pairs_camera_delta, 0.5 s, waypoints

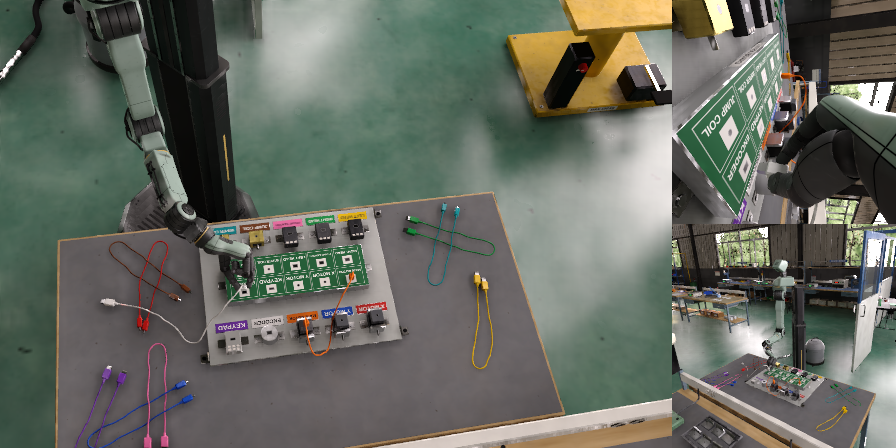R -268 172 2013, 18 95 26, 98 -20 2, 3, tips 20 41 149, 21 72 150, 9 54 76, -14 52 67. Base. Camera 2754, 8 -48 -87

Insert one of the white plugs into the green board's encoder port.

position x=+0 y=+2 z=+7 rotation rx=-0.7 ry=-1.8 rz=+0.9 grip=-3 thumb thumb_x=+1 thumb_y=+17 thumb_z=-6 index index_x=+3 index_y=-16 index_z=-6 middle middle_x=+0 middle_y=+0 middle_z=+0 ring ring_x=+0 ring_y=+0 ring_z=+0 | base forward=+0 left=+0 turn_left=+0.0
